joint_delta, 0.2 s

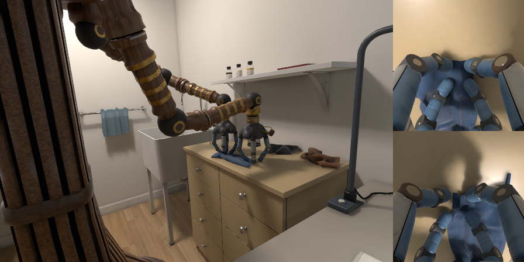R joints -40 27 40 82 -17 -102 -135, 689 -103 166, 0 0 -100, -70 71 0, 40, tips 0 -29 179, 29 0 179, 0 30 179, -29 0 179. L joints 29 69 -111 85 70 -69 -73, 669 89 166, 0 0 -100, 71 70 0, 33, tips 0 26 179, 27 0 179, 0 -26 179, -26 0 179. Torso joints 464. Base. Camera 0 -781 494, 48 86 -18, 86 -50 -7

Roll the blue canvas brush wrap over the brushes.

R500500500500500500500490t500505500i495500500m500495500r505500500 L499499500499501500499490t500495500i495500500m500505500r505500500 B500500500
